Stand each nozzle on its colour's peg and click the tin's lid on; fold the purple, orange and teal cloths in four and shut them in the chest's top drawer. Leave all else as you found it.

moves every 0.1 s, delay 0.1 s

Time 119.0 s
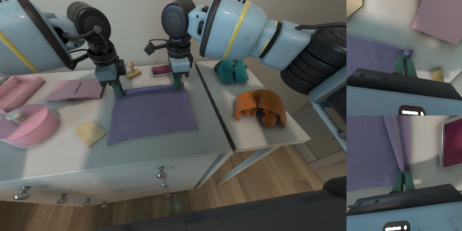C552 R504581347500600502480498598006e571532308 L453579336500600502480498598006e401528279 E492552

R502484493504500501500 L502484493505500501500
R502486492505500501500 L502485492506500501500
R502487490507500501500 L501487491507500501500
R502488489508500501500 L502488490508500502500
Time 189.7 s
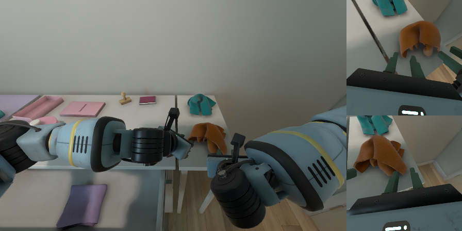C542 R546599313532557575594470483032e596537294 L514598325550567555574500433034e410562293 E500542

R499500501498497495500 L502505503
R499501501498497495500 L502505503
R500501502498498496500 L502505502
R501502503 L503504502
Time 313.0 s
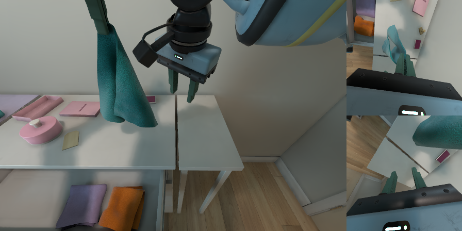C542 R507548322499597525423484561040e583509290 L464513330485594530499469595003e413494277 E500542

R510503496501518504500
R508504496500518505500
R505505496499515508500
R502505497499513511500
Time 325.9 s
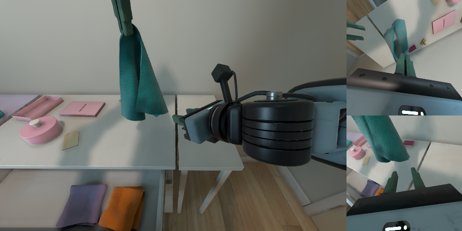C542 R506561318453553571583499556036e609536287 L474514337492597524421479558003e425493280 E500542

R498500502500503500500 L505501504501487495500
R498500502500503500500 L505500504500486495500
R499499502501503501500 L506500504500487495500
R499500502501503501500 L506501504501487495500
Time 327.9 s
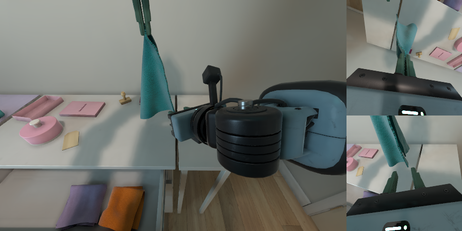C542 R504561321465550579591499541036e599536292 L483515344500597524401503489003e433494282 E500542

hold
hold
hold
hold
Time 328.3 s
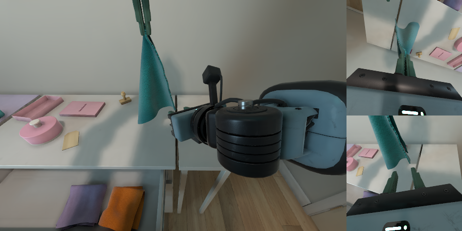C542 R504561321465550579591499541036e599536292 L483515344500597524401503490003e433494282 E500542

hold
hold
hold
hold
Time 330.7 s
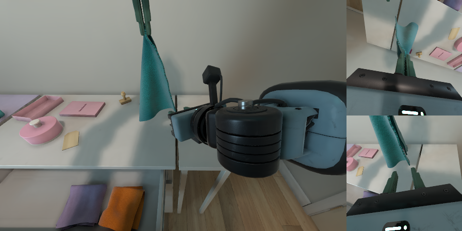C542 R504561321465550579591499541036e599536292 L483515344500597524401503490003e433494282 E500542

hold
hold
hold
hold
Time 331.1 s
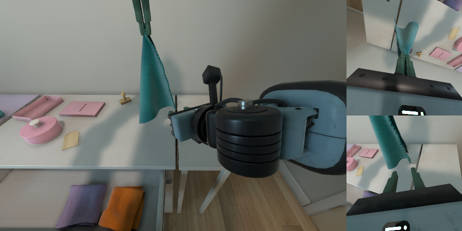C542 R504561321465550579591499541036e599536292 L483515344500597524401503490003e433494282 E500542

hold
hold
hold
hold
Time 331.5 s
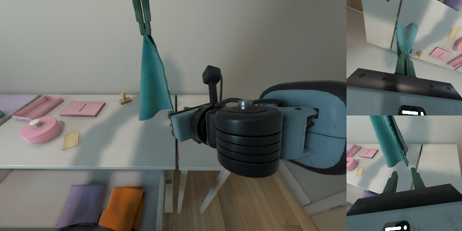C542 R504561321465550579591499541036e599536292 L483515344500597524401503490003e433494282 E500542

hold
hold
hold
hold
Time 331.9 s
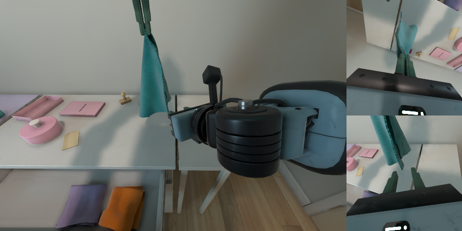C542 R504561321465550579591499541036e599536292 L483515344500597524401503490003e433494282 E500542

hold
hold
hold
hold
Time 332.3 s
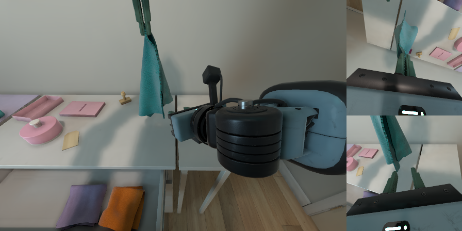C542 R504561321465550579591499541036e599536292 L483515344500597524401503490003e433494282 E500542

hold
hold
hold
hold
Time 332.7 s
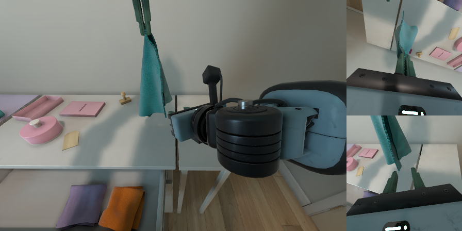C542 R504561321465550579591499541036e599536292 L483515344500597524401503490003e433494282 E500542

hold
hold
hold
hold
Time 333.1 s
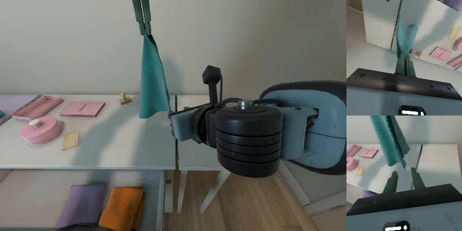C542 R504561321465550579591499541036e599536292 L483515344500597524401503490003e433494282 E500542

hold
hold
hold
hold
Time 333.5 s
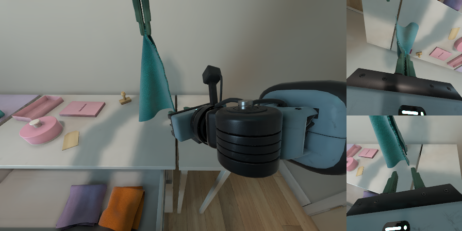C542 R504561321465550579591499541036e599536292 L483515344500597524401503490003e433494282 E500542

hold
hold
hold
hold
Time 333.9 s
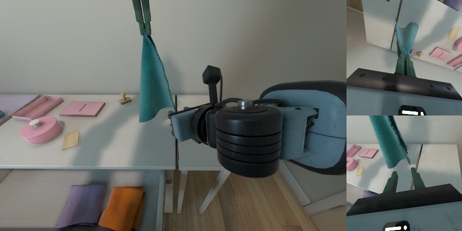C542 R504561321465550579591499541036e599536292 L483515344500597524401503490003e433494282 E500542

hold
hold
hold
hold
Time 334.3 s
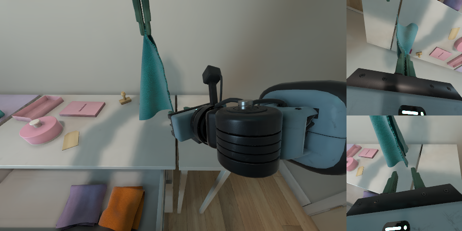C542 R504561321465550579591499541036e599536292 L483515344500597524401503490003e433494282 E500542

hold
hold
hold
hold
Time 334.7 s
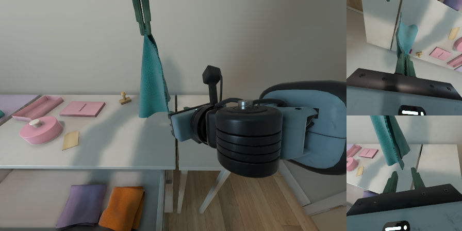C542 R504561321465550579591499541036e599536292 L483515344500597524401503490003e433494282 E500542

hold
hold
hold
hold
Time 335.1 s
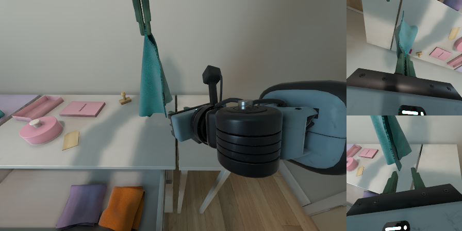C542 R504561321465550579591499541036e599536292 L483515344500597524401503490003e433494282 E500542

hold
hold
hold
hold
hold
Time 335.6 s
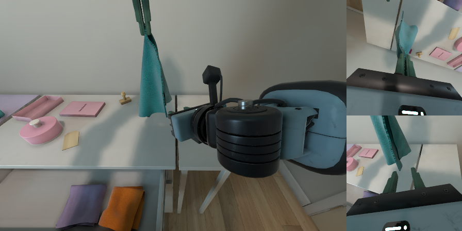C542 R504561321465550579591499541036e599536292 L483515344500597524401503490003e433494282 E500542

hold
hold
hold
hold
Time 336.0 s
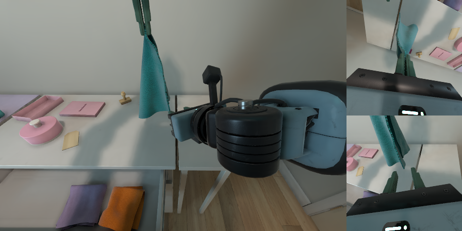C542 R504561321465550579591499541036e599536292 L483515344500597524401503490003e433494282 E500542

hold
hold
hold
hold
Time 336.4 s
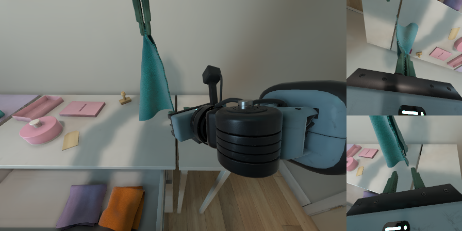C542 R504561321465550579591499541036e599536292 L483515344500597524401503490003e433494282 E500542

hold
hold
hold
hold
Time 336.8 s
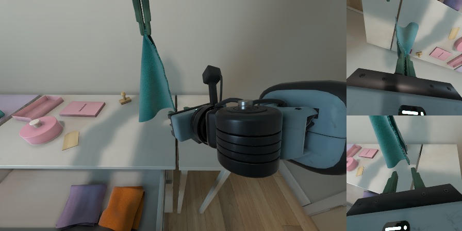C542 R504561321465550579591499541036e599536292 L483515344500597524401503490003e433494282 E500542

hold
hold
hold
hold
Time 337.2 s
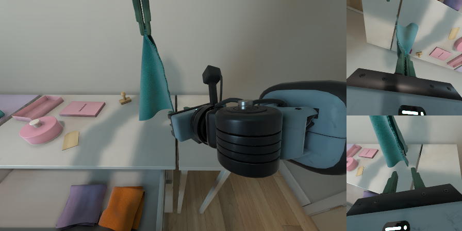C542 R504561321465550579591499541036e599536292 L483515344500597524401503490003e433494282 E500542

hold
hold
hold
hold
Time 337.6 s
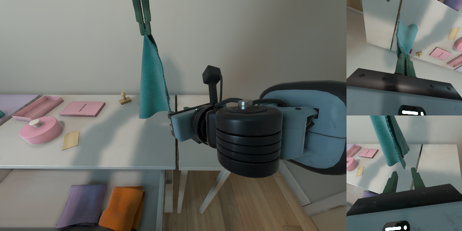C542 R504561321465550579591499541036e599536292 L483515344500597524401503490003e433494282 E500542

hold
hold
hold
hold
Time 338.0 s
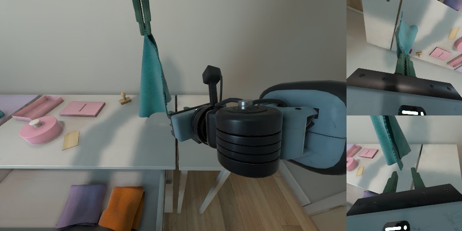C542 R504561321465550579591499541036e599536292 L483515344500597524401503490003e433494282 E500542

hold
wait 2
R498502502502501501496
R495505504505502502500
R492508506507502503500
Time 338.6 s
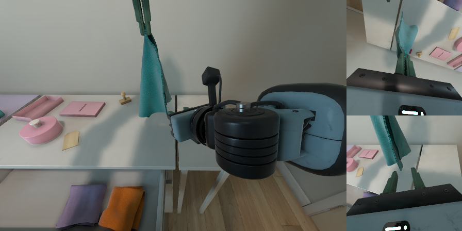C542 R503562322466547581592499539032e597537293 L483515344500597524401503490003e433494282 E500542

R490510507508503504500e487510506
R490511508509504504500e485512507
R490510508509503504500
R491510508508503504500
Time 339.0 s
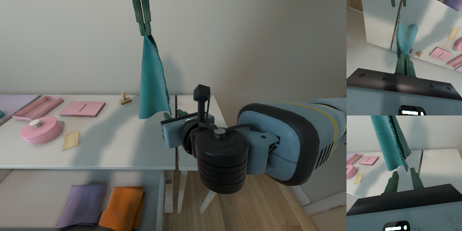C542 R498566325467535588594500535032e592543296 L483516344500597524401503490003e433494282 E500542

R491508509508503503500
R492508511
R493506513
R495506514
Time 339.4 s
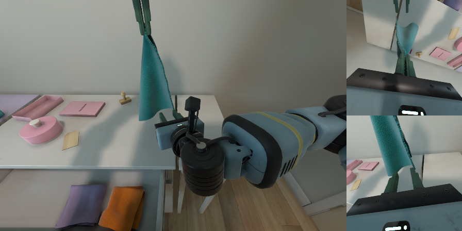C542 R495569330469527591595500533032e588547297 L483515344500597524401503490003e433494282 E500542

R496505512e498501500
R497503509e497500500
R497501507e499498501
Le500499498
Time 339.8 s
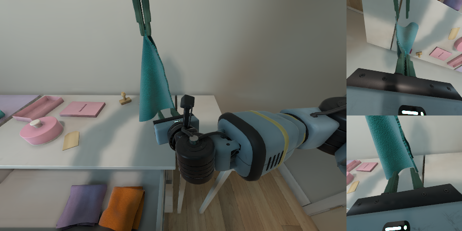C542 R493571334468528591594500533032e587548297 L483516344500597524401503490003e433494282 E500542

hold
hold
R500501500500500500468
hold
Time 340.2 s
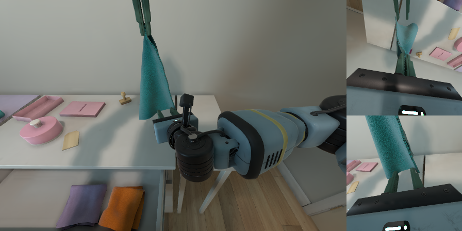C542 R493571334468527591594500533032e587547297 L483516344500597524401503490003e433494282 E500542

hold
hold
hold
hold
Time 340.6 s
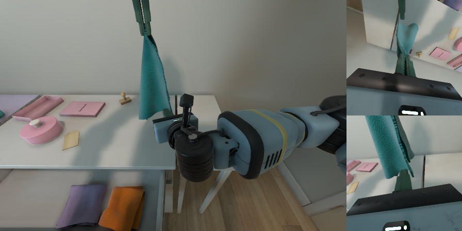C542 R493571334468527591594500533000e587547297 L483516344500597524401503490003e433494282 E500542

hold
hold
hold
hold
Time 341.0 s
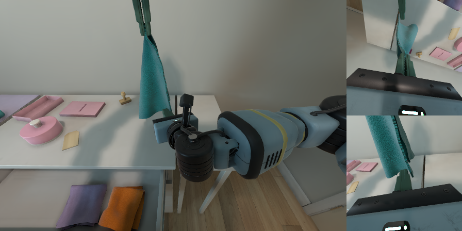C542 R493571334468527591594500533000e587547297 L483516344500597524401503490003e433494282 E500542

hold
hold
hold
hold
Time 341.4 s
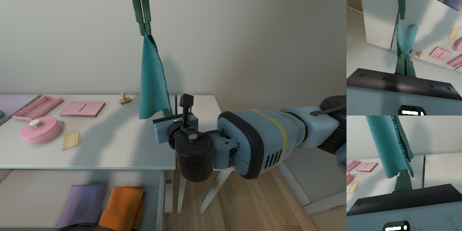C542 R493571334468527591594500533000e587547297 L483516344500597524401503490003e433494282 E500542

hold
hold
hold
hold
hold
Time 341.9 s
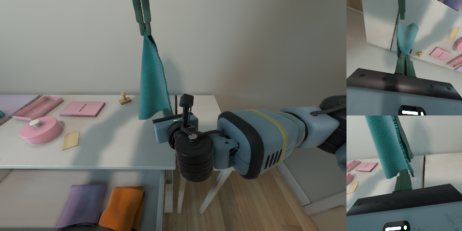C542 R493571334468527591594500533000e587547297 L483516344500597524401503490003e433494282 E500542

hold
hold
hold
R503498492
R506496485500500500520
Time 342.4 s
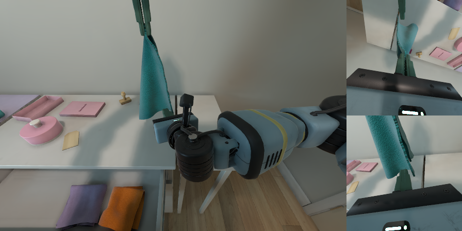C542 R494571333468527591594500533000e587547297 L483516344500597524401503490003e433494282 E500542

R507495484
R507496489500500500540
R508498495500500500530
R507499499500500500538
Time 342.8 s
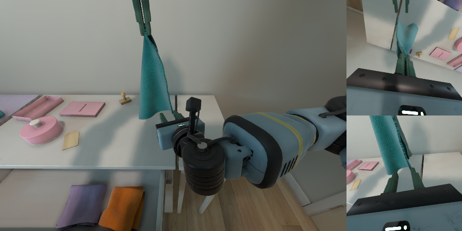C542 R497569328468527591594500533048e590547297 L483516344500597524401503490003e433494282 E500542

R504500500
hold
hold
hold
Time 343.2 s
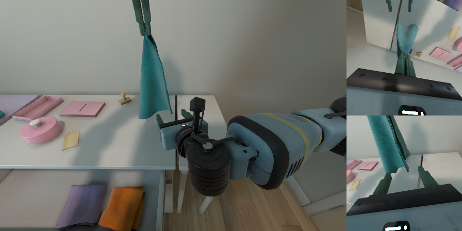C542 R498569328468527591594500533072e591547296 L483516344500597524401503490003e433494282 E500542

R500500502
R499501505
R497503510e499498501
R495505514e496500501
R494504514e495502501
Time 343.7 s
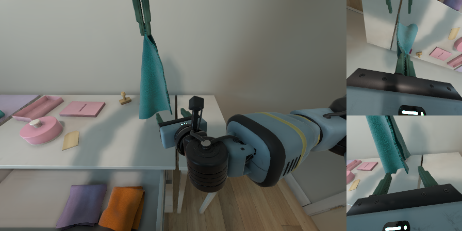C542 R497570331468527591594500533072e590547296 L483515344500597524401503490003e433494282 E500542

R494503511e495502501
Re497500501
R499501502
R500500500
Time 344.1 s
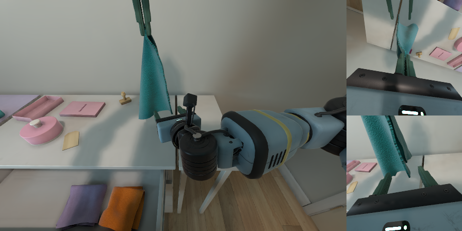C542 R495571335468527591594500533072e589547297 L483516344500597524401503490003e433494282 E500542

R500500500500500500460
R500500500500500500460
R500500500500500500460
R500500500500500500460
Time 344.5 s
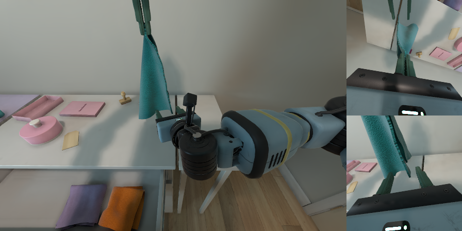C542 R495571335468527591594500533045e589547297 L483515344500597524401503490003e433494282 E500542

R500500500500500500462
hold
hold
hold
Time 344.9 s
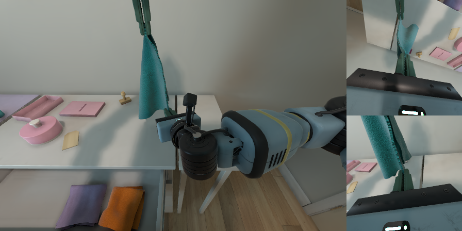C542 R495571335468527591594500533003e589547297 L483515344500597524401503490003e433494282 E500542

hold
hold
hold
hold
